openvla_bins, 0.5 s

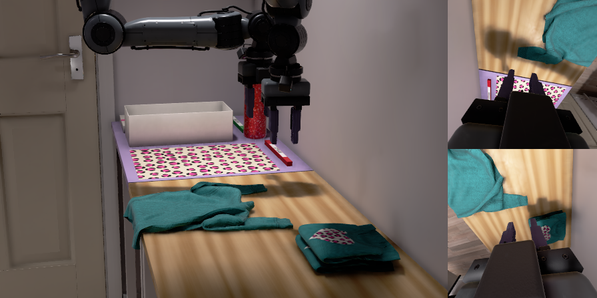R 127 -25 1469, -1 96 28, 100 -2 9, 34. L 85 -91 1695, 0 96 28, -97 7 -24, 34. Base. Camera 595, 1 -96 -28

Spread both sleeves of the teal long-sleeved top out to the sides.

128 161 138 128 128 128 92 128 162 137 128 128 128 92 128 128 128
